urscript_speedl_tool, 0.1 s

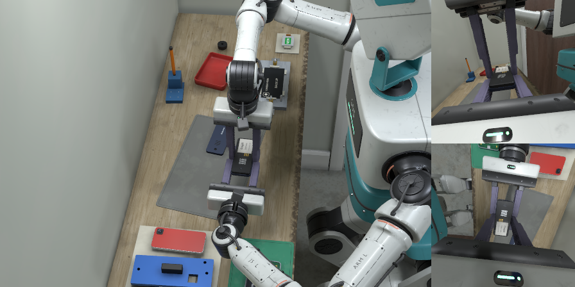R 19 1288 1104, 0 100 0, -98 0 18, 45. L 23 1315 1128, 17 0 98, 98 0 -17, 47. Base. Camera 1428, -3 75 66, 100 4 0

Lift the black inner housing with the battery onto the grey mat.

speedl(in_tool([-0.001, -0.001, -0.021, 0.00, 0.00, 0.00]), a=5) # right
rq_move(185) # right
speedl(in_tool([0.000, 0.000, 0.000, 0.00, 0.00, 0.00]), a=5) # left
rq_move(181) # left
set_base([0.000, 0.000, 0.00])
